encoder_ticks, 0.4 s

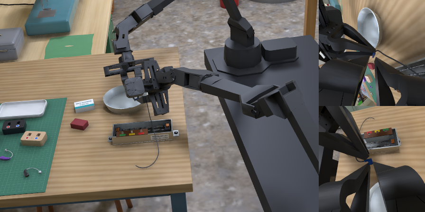R joints 27 25 82 41 64 98, 464 -129 75, -6 63 -77, 100 7 -2, 7. L joints 57 40 60 -17 29 88, 457 -99 92, 54 -59 -60, -9 67 -73, 11. Camera 474 1187 899, -5 -83 -55, -99 12 -9
2357,2330,2977,2514,2772,3161,7,2702,2498,2728,1856,2380,3049,11

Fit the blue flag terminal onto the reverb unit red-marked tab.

2357,2329,2977,2514,2772,3161,0,2700,2521,2701,1867,2386,3048,11
